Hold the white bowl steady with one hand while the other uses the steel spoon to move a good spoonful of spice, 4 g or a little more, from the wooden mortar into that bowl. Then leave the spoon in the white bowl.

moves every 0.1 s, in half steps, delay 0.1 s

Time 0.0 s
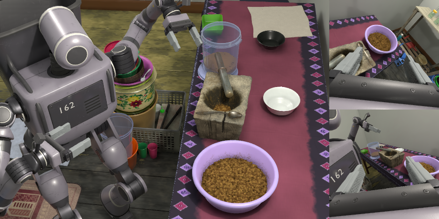C544 R418776514570507571571497430094e340831490 L509774619539550423420477445094e459801700

hold
R500504500 L500504500
R500514500e500514500 L500514500e500514500
R500528500e500528500 L500528500e502528500
R500540500e500538500 L500538500e500538500
R500548500e498546502 L500548500e496544501
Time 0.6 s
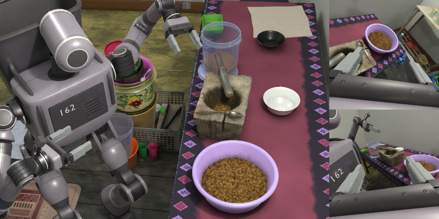C544 R418781514570508571571497430094e339834490 L509778619539550423420477444094e458804700

R500552500e498548502 L500552500e494548501
R500546500e498546502 L500548500e498546500
R500542500e500542500 L500542500e500542500
R500540500e502540500 L500540500e502540500
R500538500e500540500 L500540500e502540500
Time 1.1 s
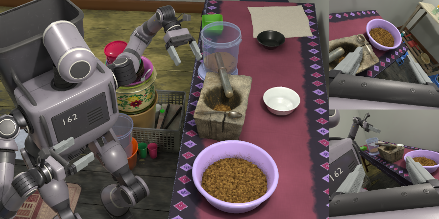C544 R418794514570507571571497430094e339847490 L509791619539550423420477444094e458817700

R500538500e500538500 L500538500e500538500
R500538500e500538498 L500536500e500538500
R500540500e500540498 L500540500e500540500
R500542500e500542500 L500544500e500544500
R500540500e500540500 L500540500e500540500
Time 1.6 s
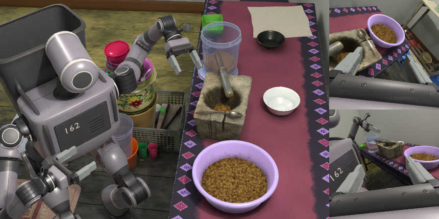C544 R418805514570507571571497430094e339858490 L509802619539550423420477445094e458828700

R500532500e504536497 L500532500e504534499
R500520500e505524495 L500520500e508526499
Re503510495
hold
hold
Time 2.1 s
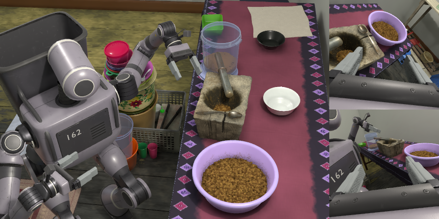C544 R418811514570508571571496430094e340865489 L509808619539550423420477445094e459836699

L518498499504496501500
L540494496508490503500
L566486494515484504500
L588482493521480503500
L598482492523478505500
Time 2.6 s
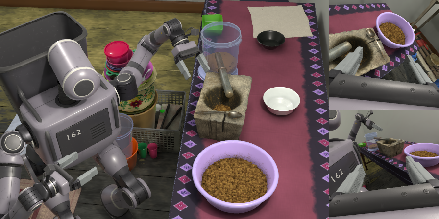C544 R418811514570508571571497430094e340865490 L520806618544557431426480436094e464828699

L600484493523476505460
L602492495525474502460
L602504495525472502460
L600516495525472502500
L598526496525472502480
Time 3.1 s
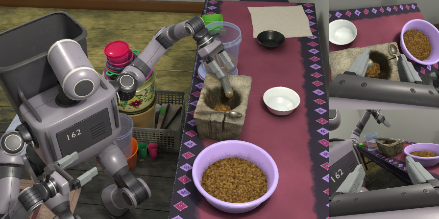C544 R418811514570508571571497430094e340865490 L548804616554573458444494418054e484811687

L589534497523474503500
L579538499522476501500
L575546499522476501500
L577556499522476501500
L575566499522476499500
